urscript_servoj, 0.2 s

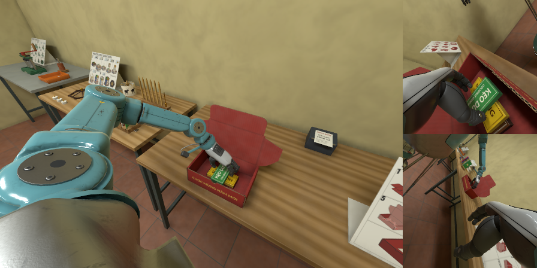R joints 38 99 -70 129 -36 17 74, 330 -292 125, 33 15 -93, 24 94 24, 70, tips 15 4 124, 21 89 126, 4 89 125. L joints 79 75 -101 96 121 -30 -80, 470 363 67, 26 6 -97, -35 94 -4, 64, tips 16 -7 124, 21 -85 125, 4 -85 125. Torso joints 310. Base. Head 51 38. Camera 121 68 599, 49 62 -61, 78 -62 0
servoj([0.6655, 1.7274, -1.2199, 2.2601, -0.6357, 0.2979, 1.2867]) # right
rq_move(69) # right
set_thumb([0.015, 0.004, 0.124]) # right
set_index([0.021, 0.089, 0.126]) # right
set_middle([0.004, 0.089, 0.125]) # right
servoj([1.3735, 1.3099, -1.7648, 1.6695, 2.1063, -0.5185, -1.3967]) # left
rq_move(86) # left
set_thumb([0.016, -0.007, 0.124]) # left
set_index([0.021, -0.085, 0.125]) # left
set_middle([0.004, -0.085, 0.125]) # left
set_torso([0.310])
set_base([0.000, 0.000, 0.0000])
set_head([0.8984, 0.6605])

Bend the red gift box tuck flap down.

rq_move(68) # right
servoj([1.4480, 1.3604, -1.7398, 1.7349, 2.0376, -0.5963, -1.2903]) # left
rq_move(90) # left
set_thumb([0.016, -0.008, 0.124]) # left
set_index([0.021, -0.086, 0.125]) # left
set_middle([0.004, -0.086, 0.125]) # left
set_base([0.000, 0.000, -0.0001])
set_head([0.8959, 0.6617])
